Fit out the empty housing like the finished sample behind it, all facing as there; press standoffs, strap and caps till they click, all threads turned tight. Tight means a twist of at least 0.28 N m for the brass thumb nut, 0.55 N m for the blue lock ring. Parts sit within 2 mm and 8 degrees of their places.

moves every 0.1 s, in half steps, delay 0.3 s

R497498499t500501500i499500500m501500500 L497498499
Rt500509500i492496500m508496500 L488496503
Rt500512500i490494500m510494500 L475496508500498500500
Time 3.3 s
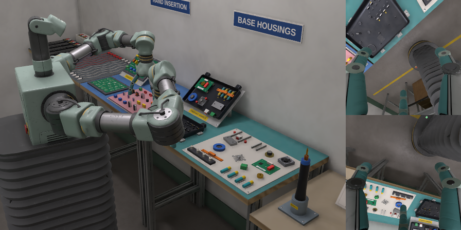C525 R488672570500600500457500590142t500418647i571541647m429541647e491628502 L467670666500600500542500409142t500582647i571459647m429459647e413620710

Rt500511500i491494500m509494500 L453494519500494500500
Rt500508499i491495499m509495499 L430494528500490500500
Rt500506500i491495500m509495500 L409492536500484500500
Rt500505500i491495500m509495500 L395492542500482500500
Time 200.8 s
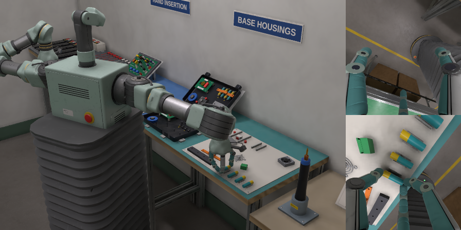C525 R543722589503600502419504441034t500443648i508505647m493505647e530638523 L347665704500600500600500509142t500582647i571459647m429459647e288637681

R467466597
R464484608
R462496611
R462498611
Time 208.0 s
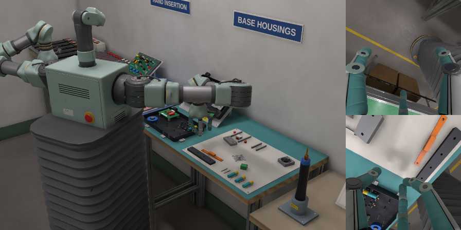C525 R527713641503600503419504441035t500439647i507503647m493502645e556640578 L347666704500600500600500509142t500582647i571459647m429459647e288637681

R543498381
R545498380
R545498380e424500370
R545498380e418502379
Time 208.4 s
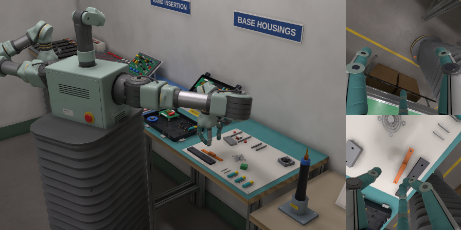C525 R535713619503600503419504441035t500439647i507503647m493502645e549639550 L347665704500600500600500509142t500582647i571459647m429459647e288637681

R543500381
R542504384
R536518397
R529530417
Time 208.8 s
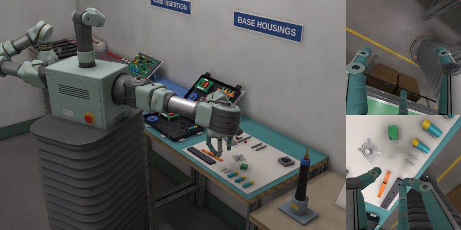C525 R545713594503600503419504441035t500439647i507503647m493502645e534639527 L347665704500600500600500509142t500582647i571459647m429459647e289637681

R518536449
R509534476e491508493
R500522493e501508502
R499510498e500508500
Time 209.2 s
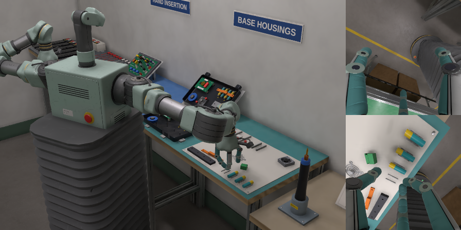C525 R550718581503600503419504441035t500439647i507503647m493502645e524637517 L347665704500600500600500509142t500582647i571459647m429459647e289637681

hold
hold
hold
hold
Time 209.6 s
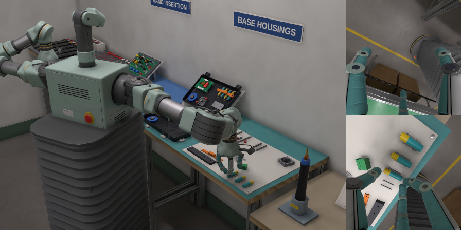C525 R550721580503600502419504441035t500439647i507503647m493502645e524639517 L347666704500600500600500509142t500582647i571459647m429459647e289637681

hold
R498498501
hold
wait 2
Rt500496500i499501500m501501501
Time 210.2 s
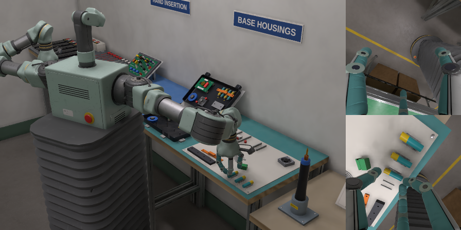C525 R550721580503600502419504441035t500439647i507503647m493502645e524639517 L347665704500600500600500509142t500582647i571459647m429459647e289637681

hold
Rm500501501
Rt500497499m500501500
Rt500497500
Rt500498500
Ri500500499
Rt500499500
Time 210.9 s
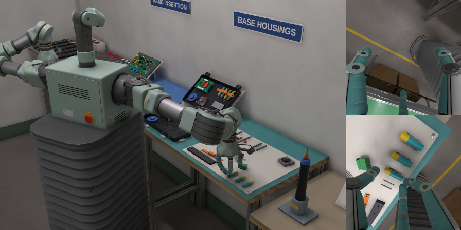C525 R550721580503600502419504441040t500432647i507504647m492504647e524639517 L347665704500600500600500509142t500582647i571459647m429459647e289637681

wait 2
R497506499
R497514499
R497520499
R499518498
R499512498
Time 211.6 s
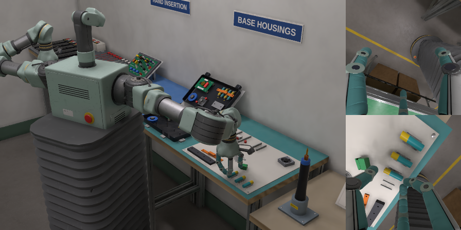C525 R550723580503600502419504441041t500432647i508504647m493504647e524639517 L347666704500600500600500509142t500582647i571459647m429459647e289637681

hold
hold
hold
Rt500506501
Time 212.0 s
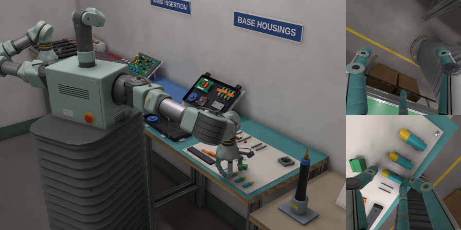C525 R550725580503600502419504441041t500432647i508504647m493504647e525640518 L347665704500600500600500509142t500582647i571459647m429459647e289637681

hold
Rt500506501
Rt500506501
Rt500506501
Rt500506500
Rt500506500i499500500
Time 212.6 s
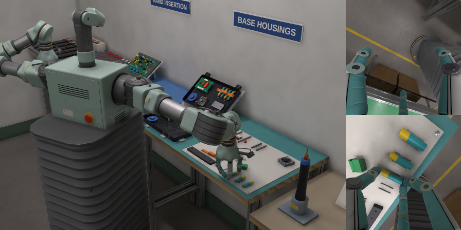C525 R550725580503600502419504441037t500438648i508504647m493504647e525640518 L347665704500600500600500509142t500582647i571459647m429459647e289637681

Rt500506500i498499500m501499500
Rt500507500
Rm501497499
Ri499497499
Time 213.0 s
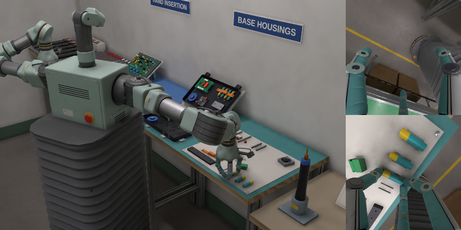C525 R550725580503600502419504441034t500443648i508505647m493505647e525640518 L347665704500600500600500509142t500582647i571459647m429459647e289637681

Rm502496498
hold
R499498498
R499488498
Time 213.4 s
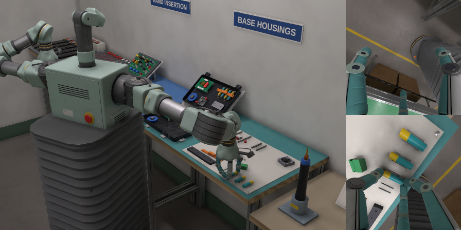C525 R550725580503600502419504441033t500444648i507505647m492505647e525640518 L347666704500600500600500509142t500582647i571459647m429459647e289637681

R497474499501498497500
R497454507499488498500
R494440517499474498500
R487440548498456501500
